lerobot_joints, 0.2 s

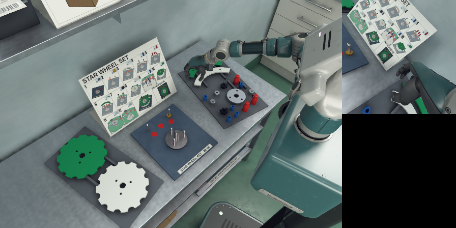R joints 32 74 -53 89 72 -32 7, 530 -416 885, 1 2 -100, 99 13 1, 46, tips 15 16 124, 24 77 126, 6 77 125, -10 40 66, -22 39 59. Torso joints 780. Base. Camera 147 420 1812, 31 -51 -80, -85 -53 1
{"j1.pos": 31.6, "j2.pos": 74.0, "j3.pos": -52.8, "j4.pos": 88.6, "j5.pos": 71.9, "j6.pos": -32.4, "j7.pos": 7.3, "grip.pos": 48, "thumb_x.pos": 14.9, "thumb_y.pos": 16.4, "thumb_z.pos": 124.3, "index_x.pos": 24.1, "index_y.pos": 77.4, "index_z.pos": 125.7, "middle_x.pos": 6.1, "middle_y.pos": 77.5, "middle_z.pos": 125.3, "ring_x.pos": -10.2, "ring_y.pos": 40.1, "ring_z.pos": 65.7, "little_x.pos": -21.6, "little_y.pos": 39.3, "little_z.pos": 59.2, "t1.pos": 780.2, "forward.pos": 0.0, "left.pos": 0.0, "turn_left.pos": 0.0}

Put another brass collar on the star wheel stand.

{"j1.pos": 30.0, "j2.pos": 75.4, "j3.pos": -51.8, "j4.pos": 86.1, "j5.pos": 66.8, "j6.pos": -31.5, "j7.pos": 17.6, "grip.pos": 48, "thumb_x.pos": 15.1, "thumb_y.pos": 16.6, "thumb_z.pos": 124.6, "index_x.pos": 24.1, "index_y.pos": 77.5, "index_z.pos": 125.7, "middle_x.pos": 6.1, "middle_y.pos": 76.9, "middle_z.pos": 125.3, "ring_x.pos": -10.2, "ring_y.pos": 40.1, "ring_z.pos": 65.8, "little_x.pos": -21.1, "little_y.pos": 39.1, "little_z.pos": 58.7, "t1.pos": 780.2, "forward.pos": 0.0, "left.pos": -0.1, "turn_left.pos": 0.0}
